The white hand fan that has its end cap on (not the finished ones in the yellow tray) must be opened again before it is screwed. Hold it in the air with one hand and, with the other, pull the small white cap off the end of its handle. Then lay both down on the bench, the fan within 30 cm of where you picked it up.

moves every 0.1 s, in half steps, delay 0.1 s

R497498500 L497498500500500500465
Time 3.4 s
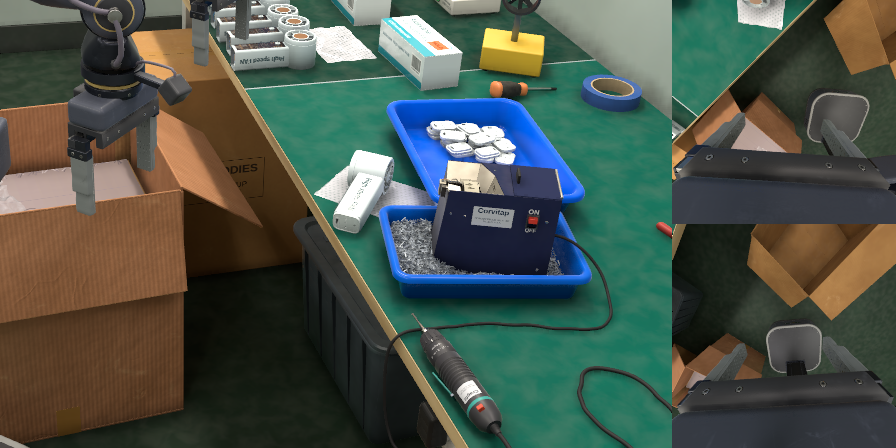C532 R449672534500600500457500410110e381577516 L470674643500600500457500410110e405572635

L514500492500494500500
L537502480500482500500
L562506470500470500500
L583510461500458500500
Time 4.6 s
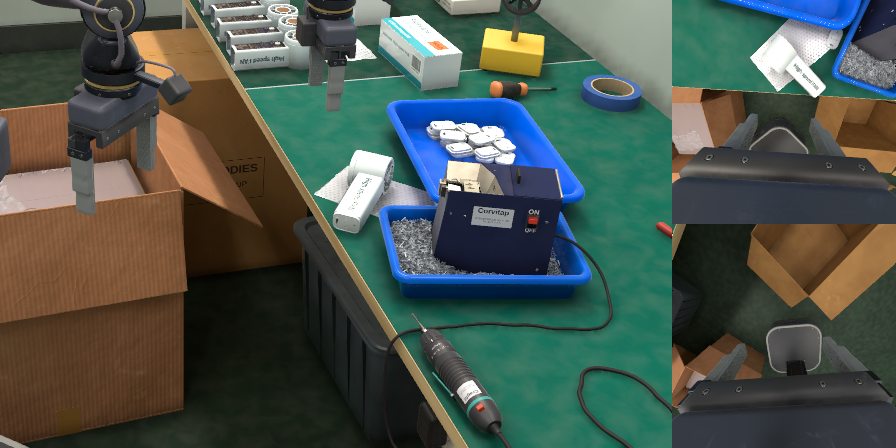C532 R449672534500600500457500410110e381577516 L512683624499600500539500408075e441592621

L546528479500452497500
L542530479502452499500
L534530482500452500500
L528530484499452498500
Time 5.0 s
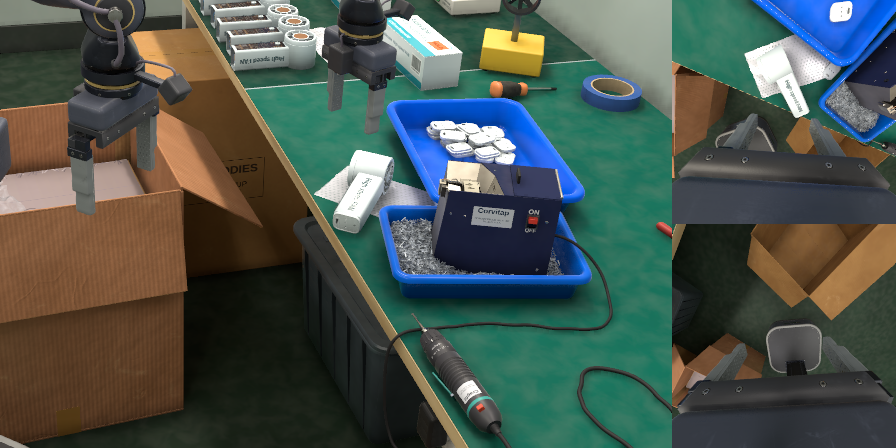C532 R449672534500600500457500410110e381577516 L522690620499600500570501428075e449602616

L522532489500454497500
L519536491500452497500
L512532493500458500500
L505526496500468500500
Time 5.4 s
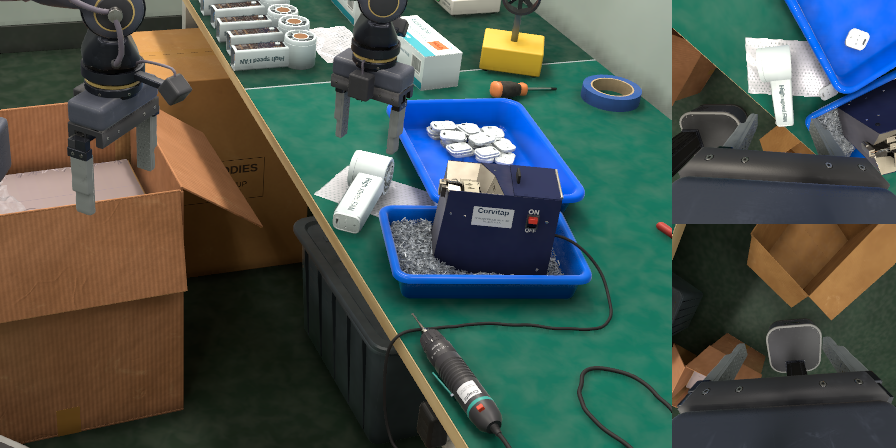C532 R449672534500600500457500410110e381577516 L527698618500600500590500456075e454610613

L500518497502478499500
L499512498
L499508498499498498500
L497504500
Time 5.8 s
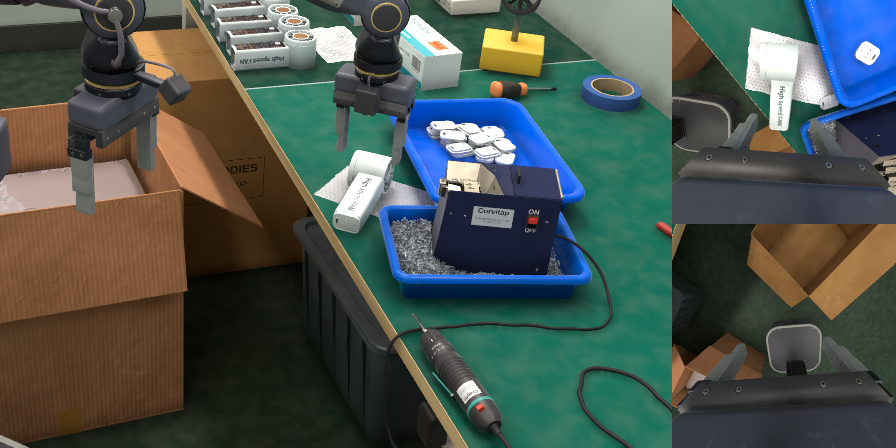C532 R449672534500600500457500410110e381577516 L527702618500600500594500466075e455612612

L497498500500500500500
hold
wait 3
L496498498
L494496499
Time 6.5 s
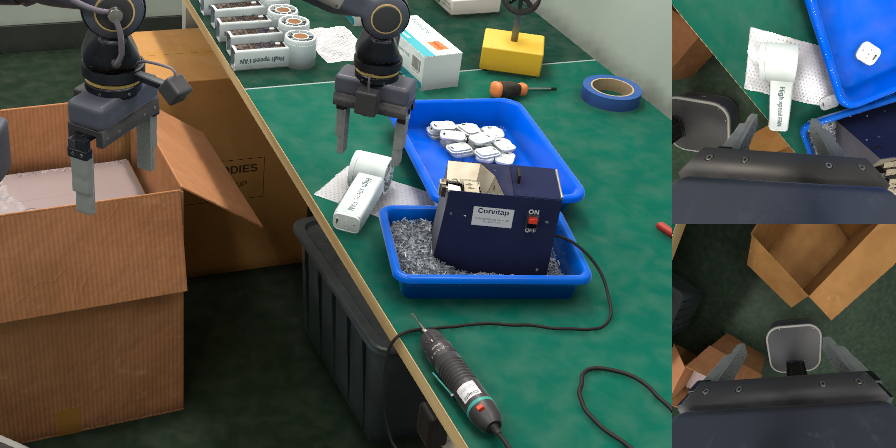C532 R449672534500600500457500410110e381577516 L527702618500600500594500466075e455612612

L494494499
hold
hold
L497502500500500500495
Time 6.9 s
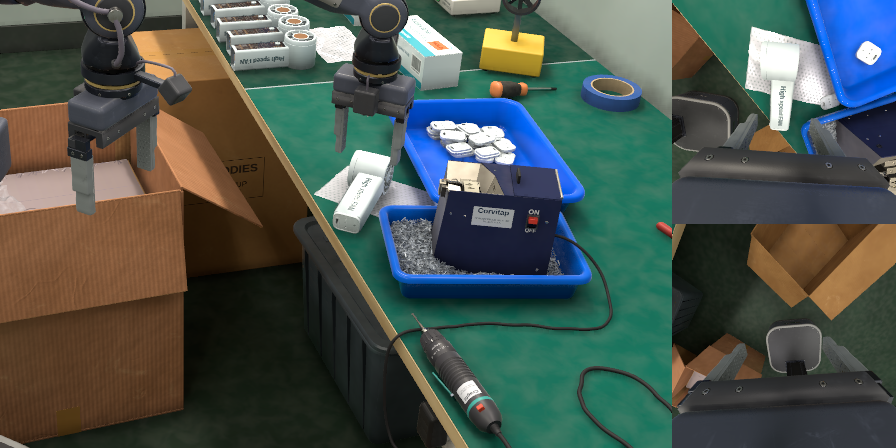C532 R449672534500600500457500410110e381577516 L527701618500600500594500466075e455611612

L493522500
L487546502
L490566503
L492578503
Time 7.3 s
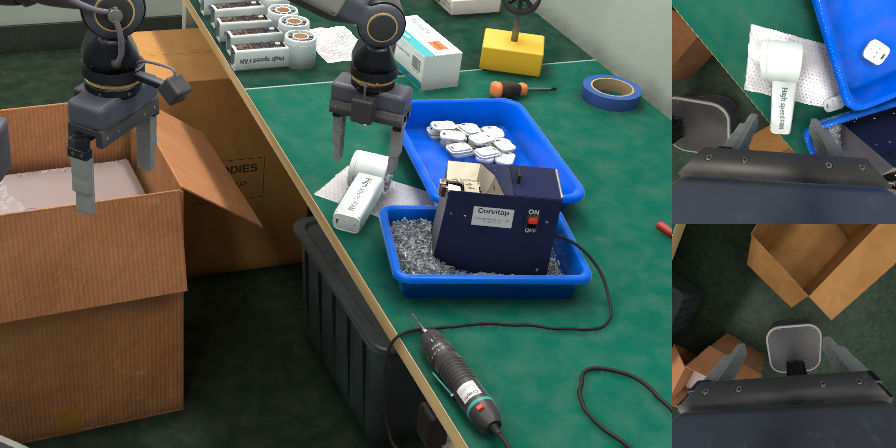C532 R449672534500600500457500410110e381577516 L525708618500600500594500466071e456615612

L496570501
L496554498
L497536500
L498520501
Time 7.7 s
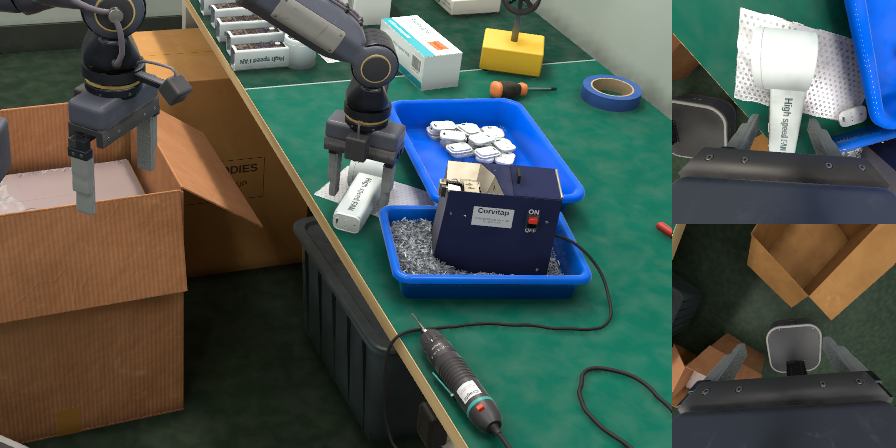C532 R449672534500600500457500410110e381577516 L525723618500600500594500466070e459622612

L497508500
hold
hold
L497496500500500500460
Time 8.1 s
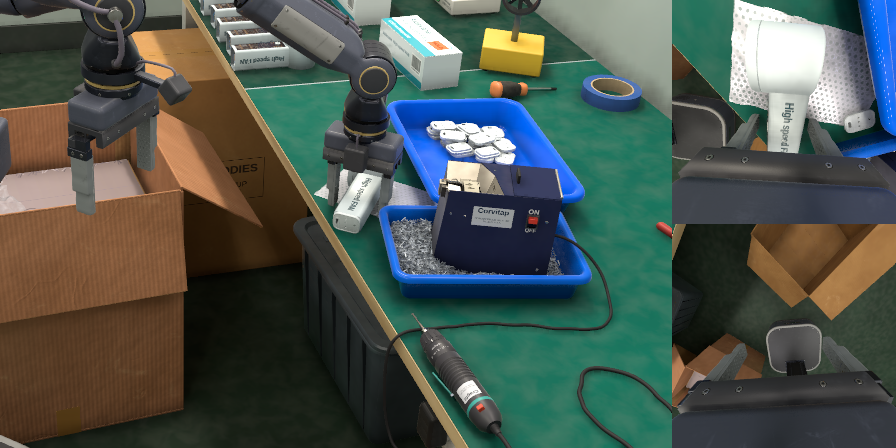C532 R449672534500600500457500410110e381577516 L525725618500600500594500466070e459623612

L497498500500500500460
L497498500500500500460
hold
L497496500500500500460
L497496500500500500460
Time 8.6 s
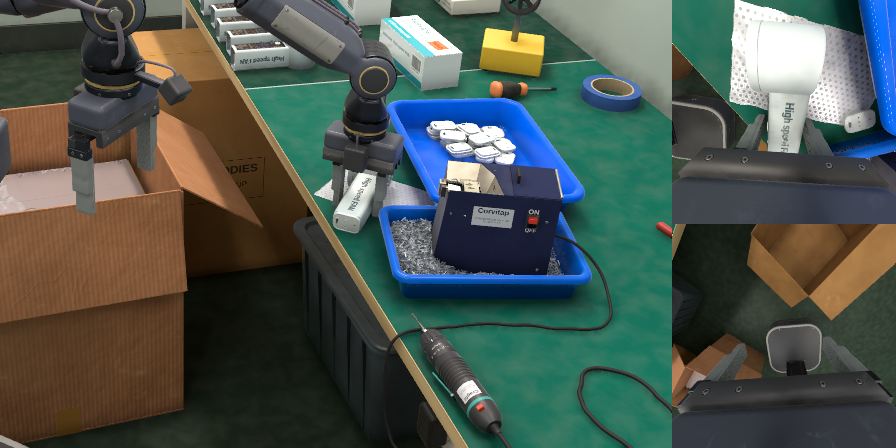C532 R449672534500600500457500410110e381577516 L525725618500600500594500466044e459623612

L497498500502500499490
L497498500502500499490
L499498498500500500490
hold
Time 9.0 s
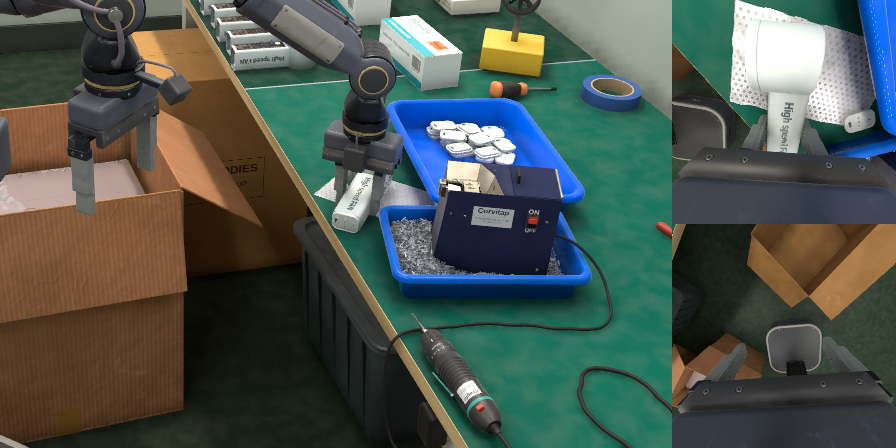C532 R449672534500600500457500410110e381577516 L525725618500600500594500466044e459624612

hold
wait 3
R513500518512498496460 L497484500
R529502540524496492460 L494464499
R545504559536494488460 L489434498497498500500
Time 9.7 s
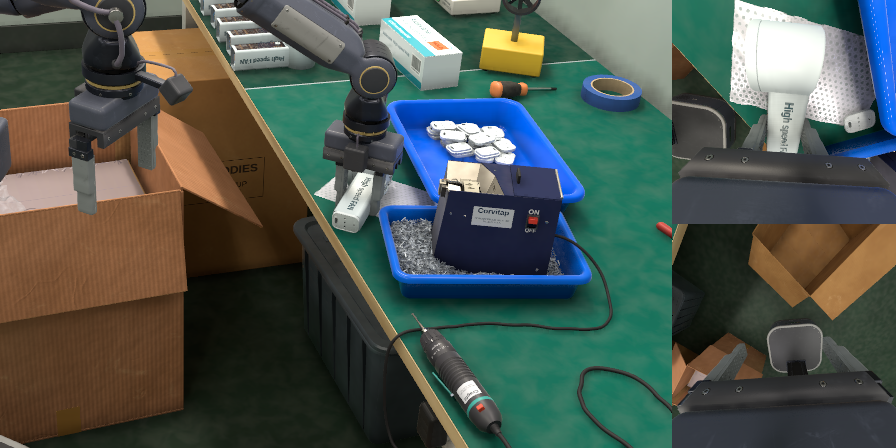C532 R451672537502600506458506409110e383578514 L525723618500600500594500466044e458621612

R551506574544492485500 L479414495491496501500
R553506580549492482500 L467408492485494503500
R552504581551492482460 L455410489482492506500
R548502579550492483464 L443420487480490507500
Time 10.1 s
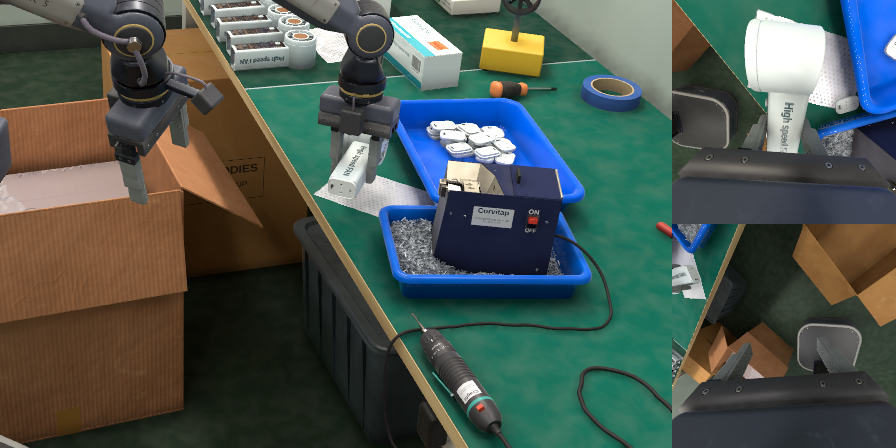C532 R462674553511592537465538414079e391585506 L520706617498600492595499469044e452606616

R545502579550490483500 L432426485480490507500
R540500575550490483500 L422440485482492506500
R536500573551492482500 L415446485481492504500
R532500571551492482500 L411454483482492506500
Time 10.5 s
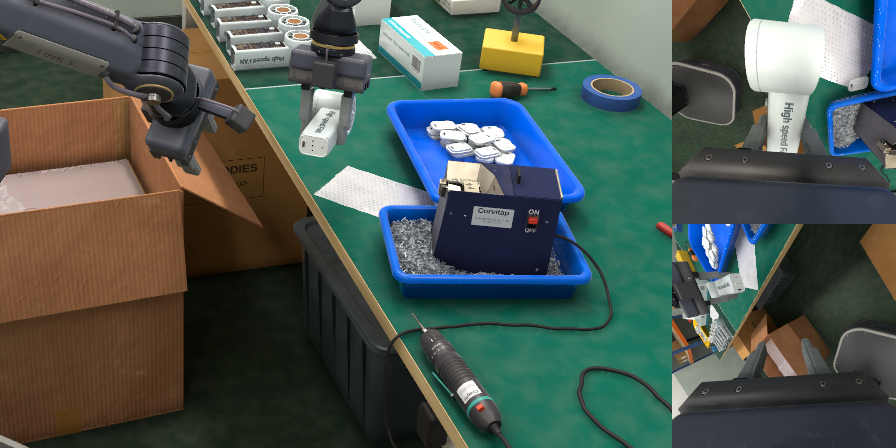C532 R472675570516571568477570432050e401599496 L505692614496597478597499476044e439591622

R529500570551492482500 L411462486484492505500
R525500568550492483500 L423472487488494504500
R520500565548492485500 L440480489491496504500
R515502554536496488500 L461488494495498504500
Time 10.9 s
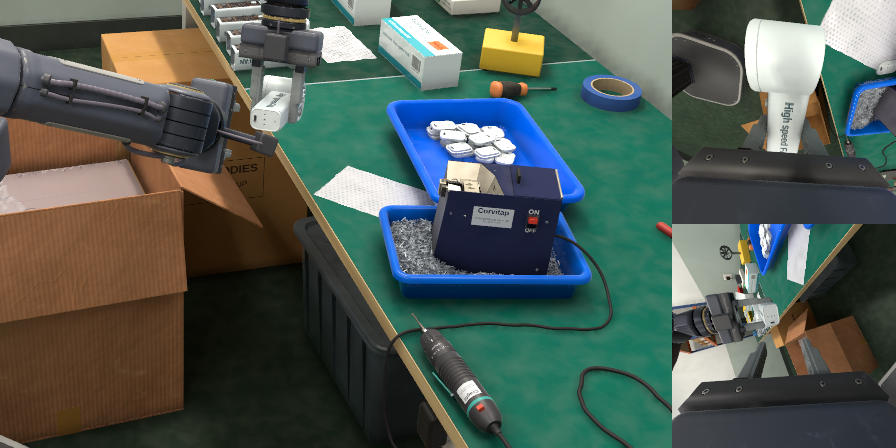C532 R479675585518540590490592461050e411623489 L488685612494594467598499481044e428582627

R510504545521498492500 L473494497497500502500
R505504534509498496500 L486496498
R501504522
hold
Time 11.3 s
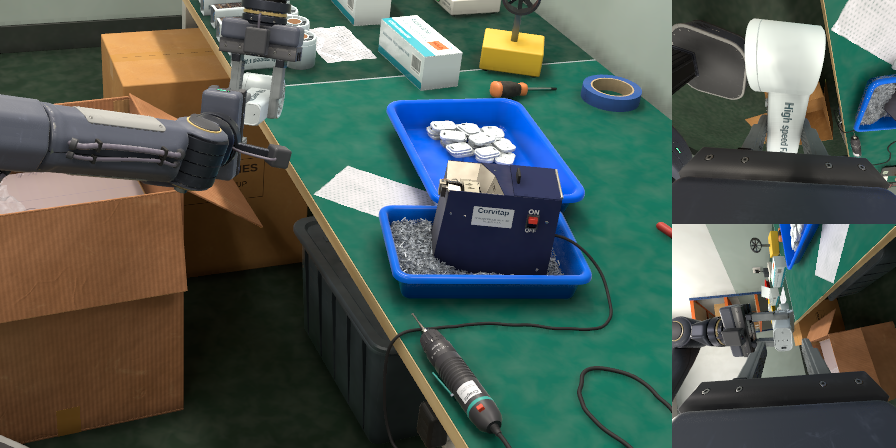C532 R481676594517526595495596474050e414632492 L484684611493593464598500482044e426580627

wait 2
R497498500
hold
R494498499
R494496499
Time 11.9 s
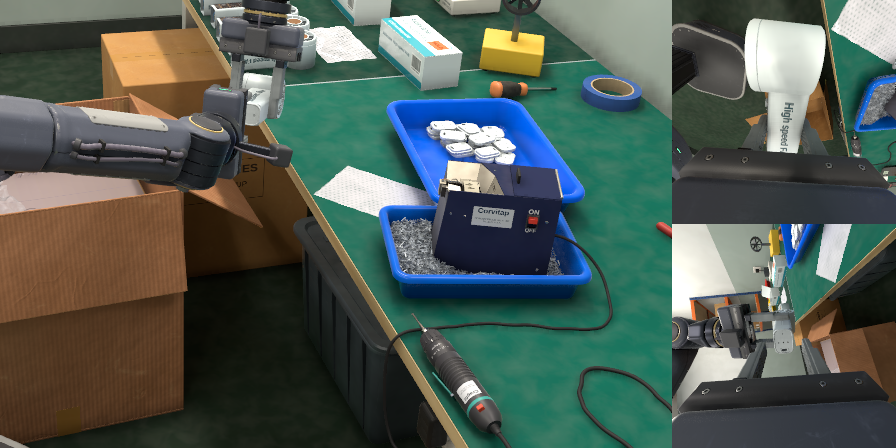C532 R481676595518526595495597474050e414632492 L484684611493593465598500481044e426581627

hold
hold
hold
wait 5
R499502508502502499496
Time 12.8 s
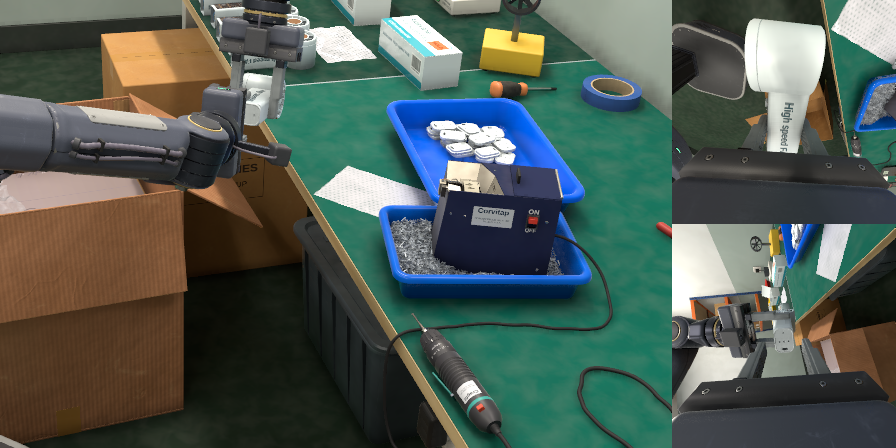C532 R481676595518526595495597474050e414632492 L484684611493593465598500481044e426581627

R501506519
R500506520501500502500
R501502514
R499500508
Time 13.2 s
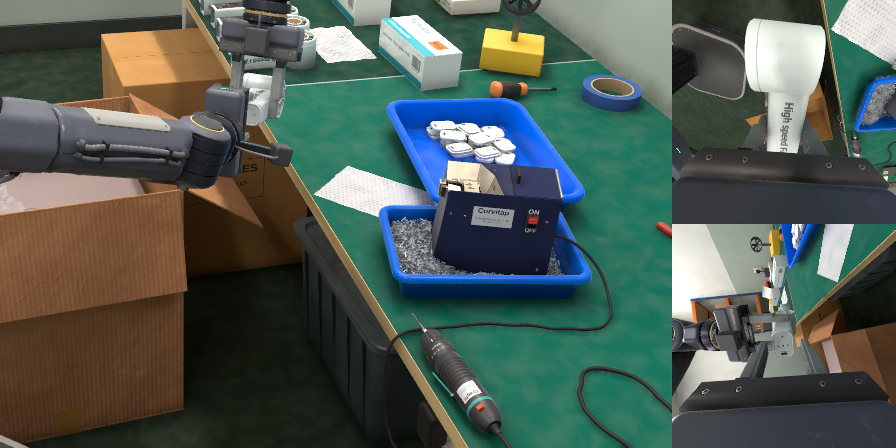C532 R482677598518525595495597475046e415634495 L484684611493593465598500482044e426581627

hold
hold
R497498500500500500460
R497498500500500500460
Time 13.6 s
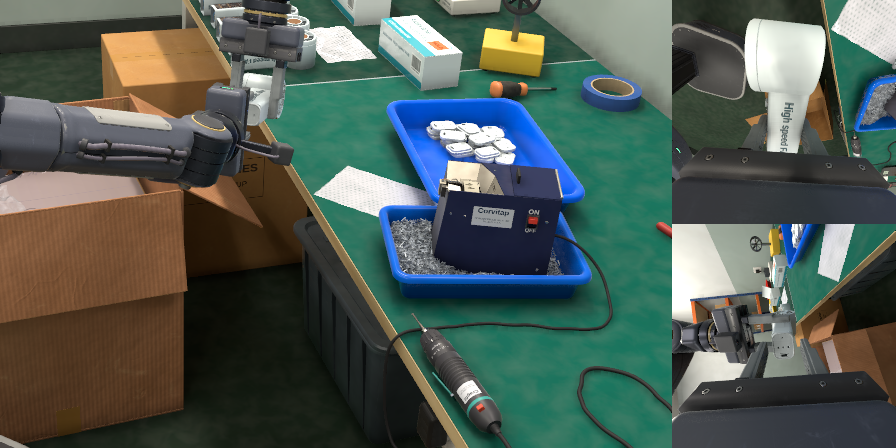C532 R482677599518526595495597475032e415634496 L484684611493593465598500481044e426581627

R497498500500500500467
L497496500
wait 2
R497498492
R494496485
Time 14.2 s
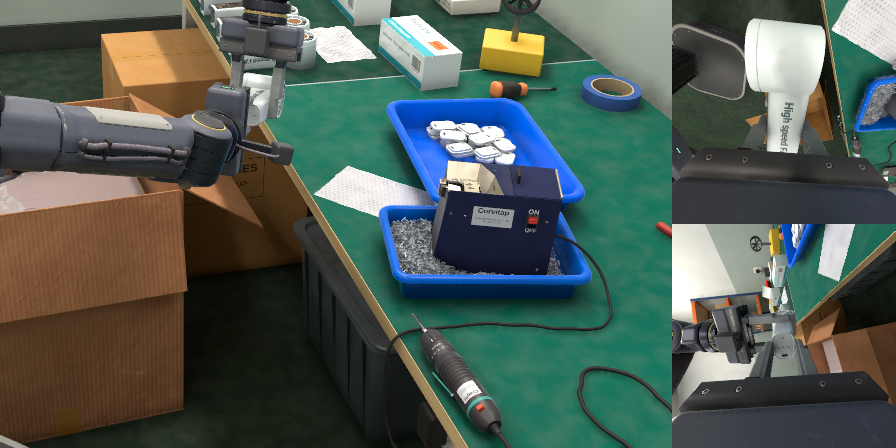C532 R482677599518525595495597475030e415634495 L484684611493593465598500481044e426580627

R492494476
R493490470 L498496504
R492490471
R493492473
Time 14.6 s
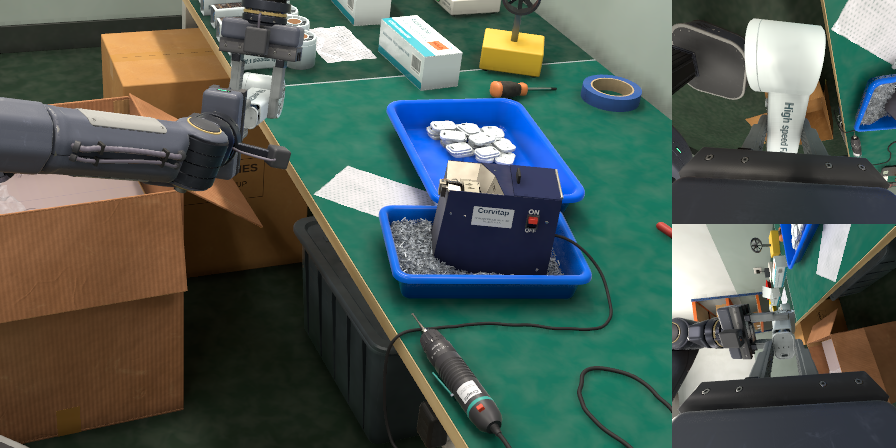C532 R481676593518526595494597475030e414632491 L484684611493593465598500482044e426580627

R494492485
hold
R497498500
hold
L502498499
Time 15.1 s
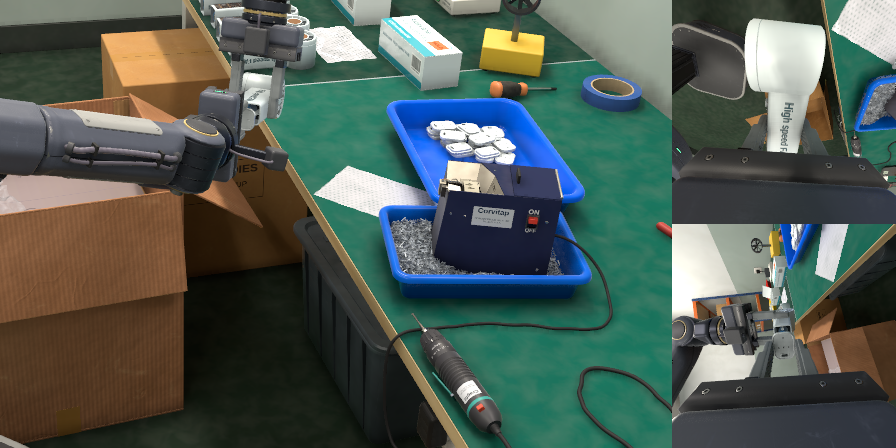C532 R480675591518526595495597475030e413632489 L484684611493593465598500482044e426580627

L524498502503500498500
R497498500502500499500 L550500508508502497500
R497498500508500497500 L578506512512504496500
R497496500516500495500 L598514515515506497500
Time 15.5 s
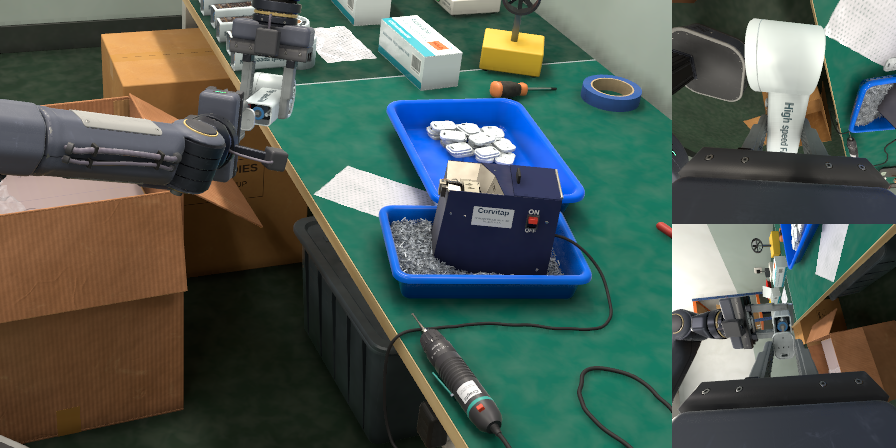C532 R480675592518525595495597476030e413633489 L492684612494594468598500480044e433585625

R498494501526500496500 L606528517518508494500
R498494501534500495500 L602542517522510493500
R497492502537500493500 L589562517526512491500
R498492501537500493500 L571578515527512490500
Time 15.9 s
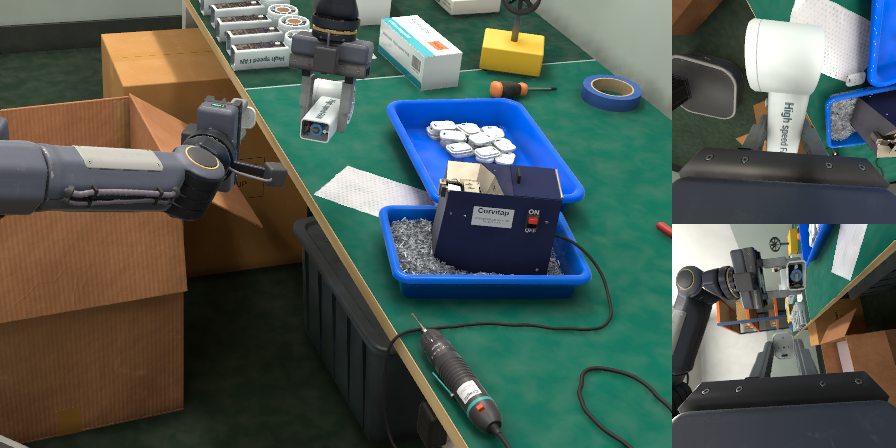C532 R481675592519504598499600496030e413649485 L515692616495598482596500474044e448602618

R497492500537500493500 L549592513526510491500
R496492498536500491500 L530598510522508493500
R496494498530500493500 L515590507514506495500
R497496500524500495500 L504574502
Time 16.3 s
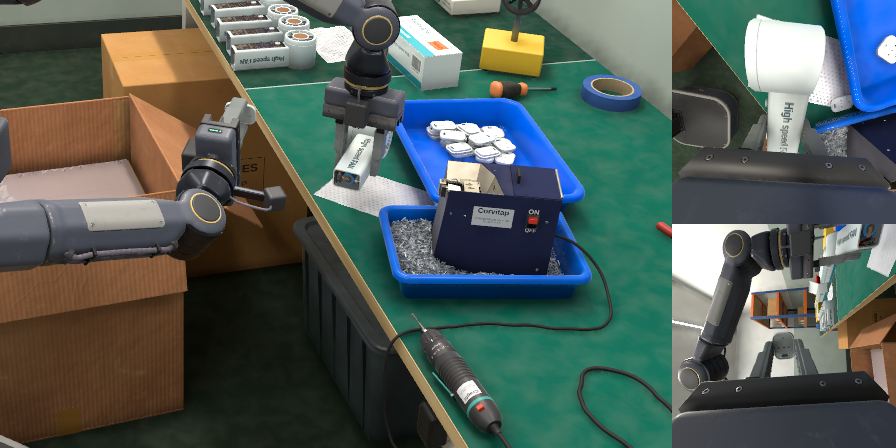C532 R481673592518477596505597523030e412666488 L525713618499600499594501467044e457617612

R497496500518500497500 L498550501
R496496501512500499500 L497536500
R496496498506500498500 L498520501
L497510500502500499500
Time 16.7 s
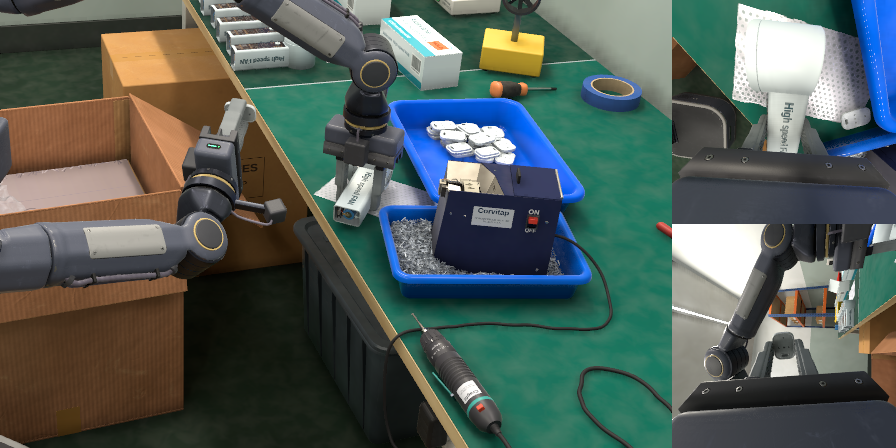C532 R481673592518466592506594533030e411671490 L525724618500600500594500466044e459623612

hold
R497498500
hold
hold
L497498500500500500520
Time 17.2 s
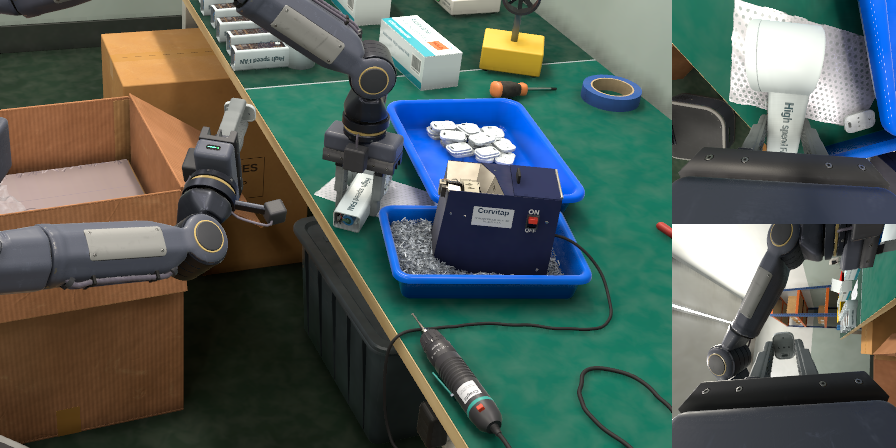C532 R481673592517465592507594534030e411671491 L525725618500600500594500466044e459623612

hold
hold
hold
hold
hold
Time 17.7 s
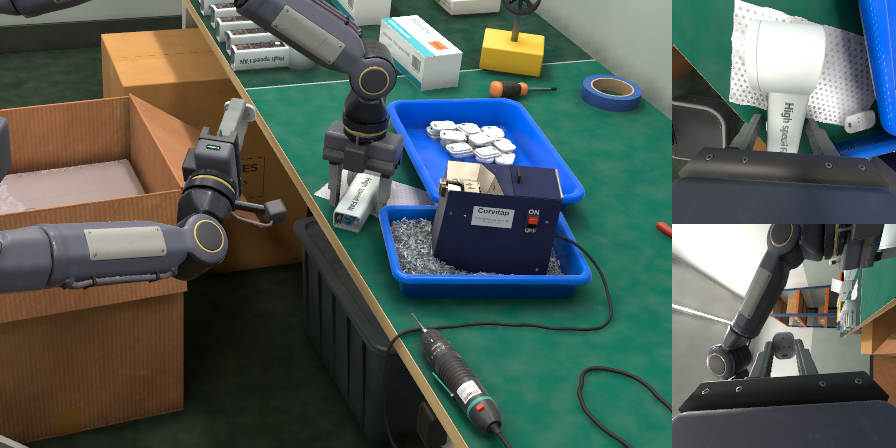C532 R481673592517465592507594534030e411671491 L525725618500600500594500466064e459623612

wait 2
L496468501
L493434500
L484402499496500501500
L473384500488498504500
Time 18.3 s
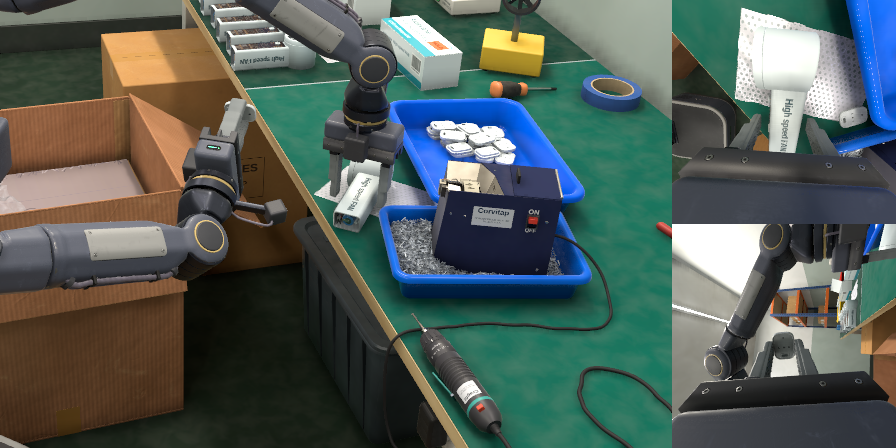C532 R481673592517465592507594534030e411671491 L524716619500600500594500466064e456614613

L457378499473496507500
L443380497458496511500
L431394494452494513500
L425406488449494515500
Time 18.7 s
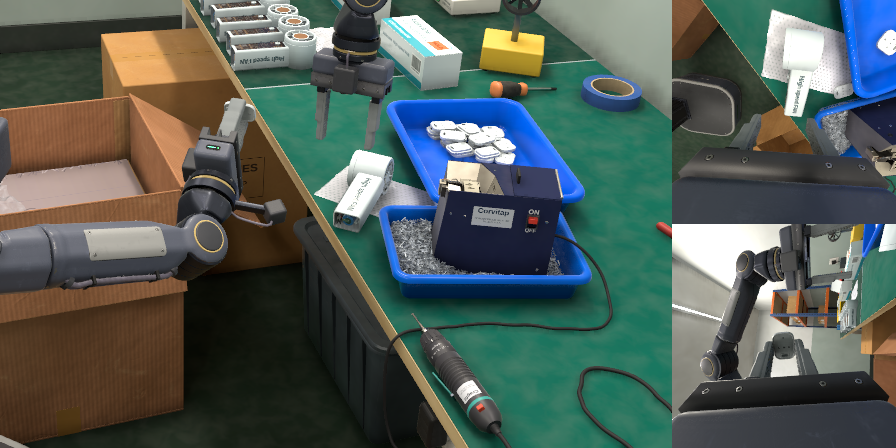C532 R480673592517465592507594534030e411671491 L515691618495597477595497469064e445599624

L421420483447496516500
L423436479449496515500
L427452474449494515500
L430462469448494513500
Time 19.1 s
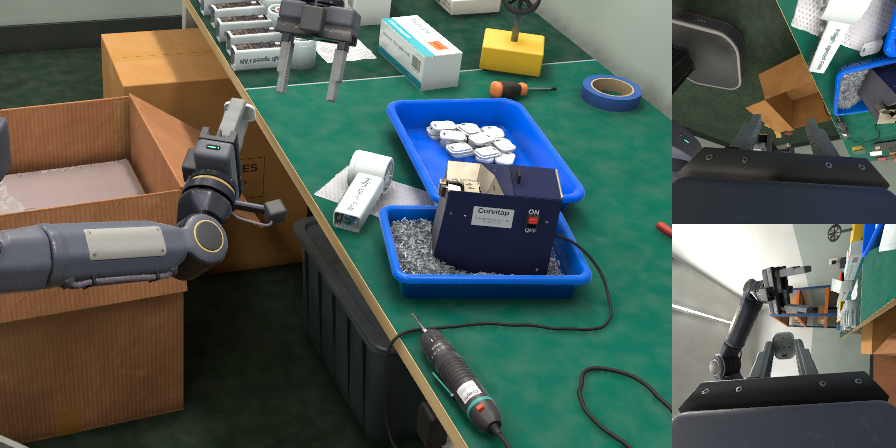C532 R481673592517465592507594534030e411671491 L499675615487581443596497474064e436592635

L437472462448494513500
L445482456447494516500
L456490450447494516500
L465496446452496513500
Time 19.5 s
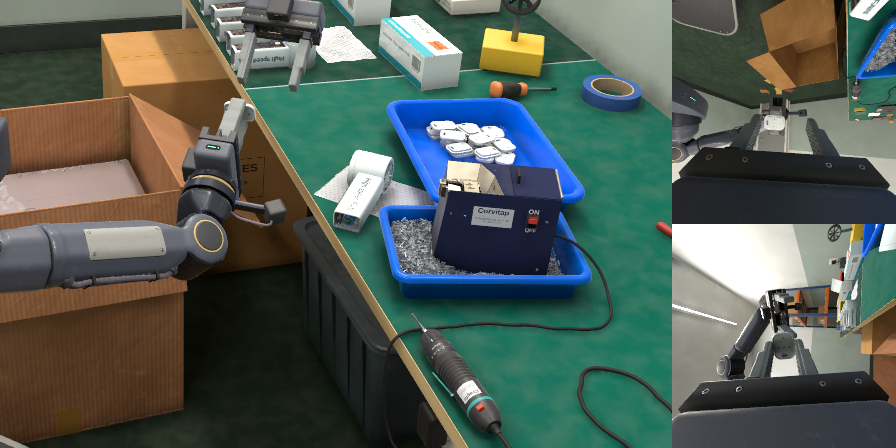C532 R480673592517466592507594534030e411671491 L486670606483552416598499479064e434594642

L472506441470498507500
L476514440488498504500
L482514451
L489510471500500500500
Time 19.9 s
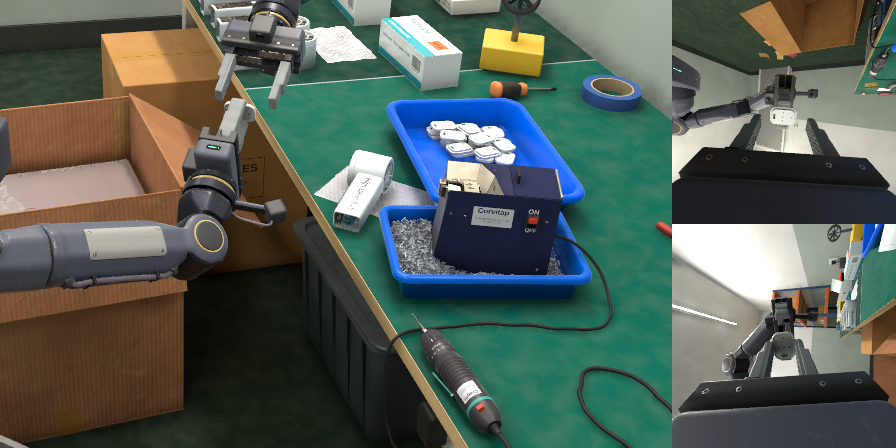C532 R481673592517465592507594534030e411671491 L481672594482535408598500481064e436596642

L494504485
L497500492
hold
hold
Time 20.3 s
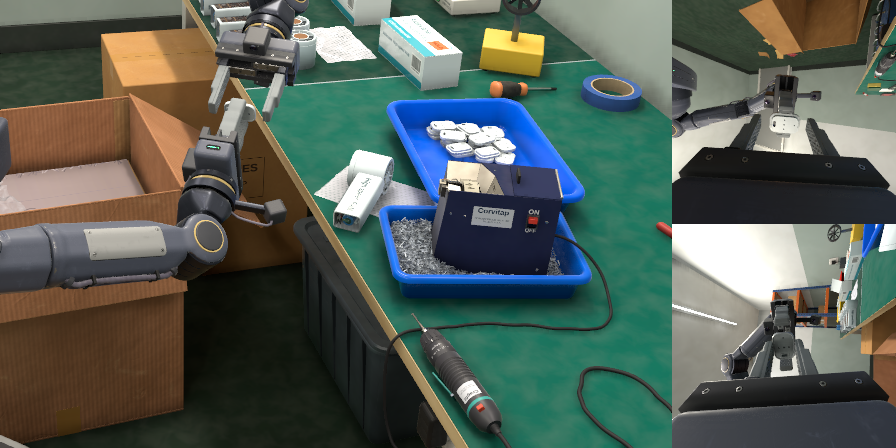C532 R481673592517465592507594534030e411671491 L480673591483535408598500481064e436596642

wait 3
L497498500500500500460
L497498500500500500460
L498500497500500500460
hold
L497498500
L497496500499500498460
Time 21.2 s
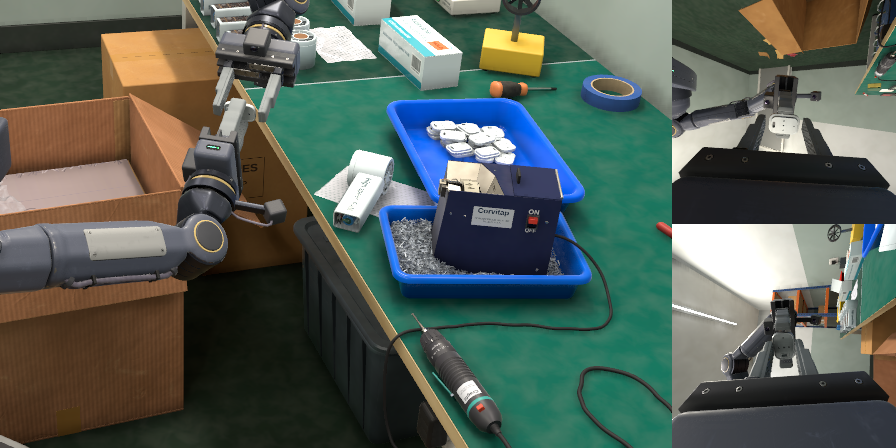C532 R480673592517465592507594534030e411671491 L480673591482535408598500481043e436596641

L497498500499500498490
L497498500500500500490
L497498500500500500490
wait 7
R499498498500500500514
hold
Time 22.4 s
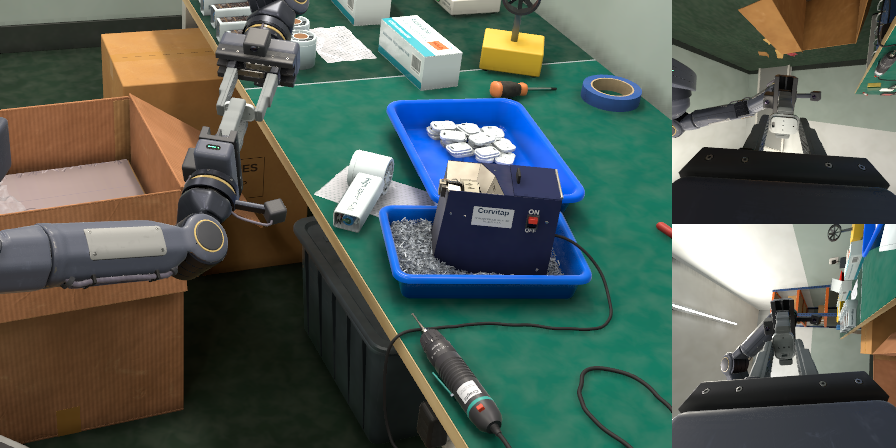C532 R481673592517466592507594534030e412671491 L480673591483534408598500482042e436596642

hold
hold
hold
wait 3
R496498498500500500540 L501496519512500496500
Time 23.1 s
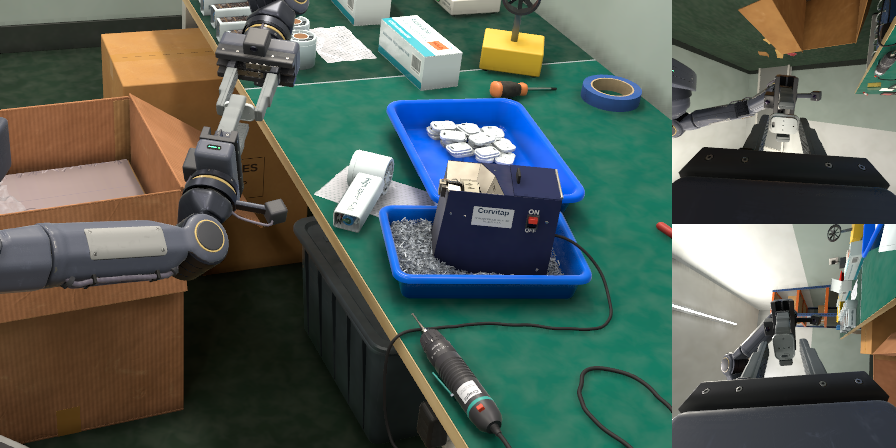C532 R481673592517466592507594534044e412671491 L480673591483534408598500481042e436596642

R496498498500500500540 L508494541524500495500
R497498500500500500540 L518496569535500494500
R497498500500500500540 L530502589544500493500
R497498500500500500540 L541510607549500492500
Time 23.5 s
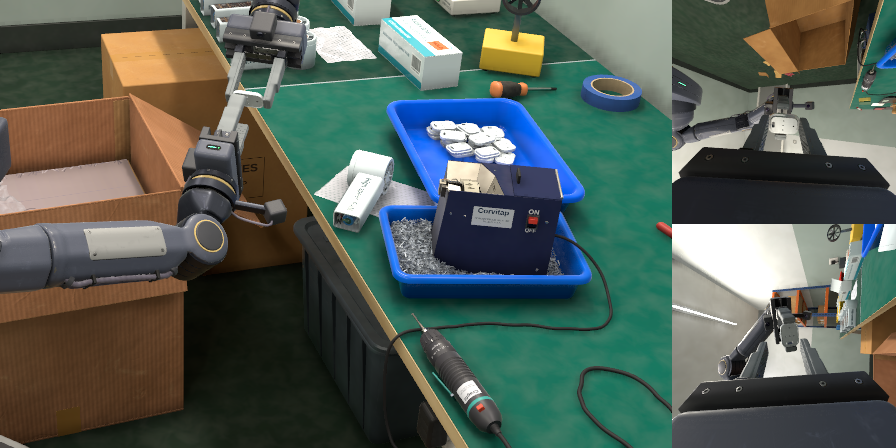C532 R481673592517466592506594534060e412671491 L485673605485556419598500481042e433592640

R497498500500500500540 L544518611549500492500
R497498500500500500535 L544528611547500490500
L546536610547500490500
L544544604547500490500
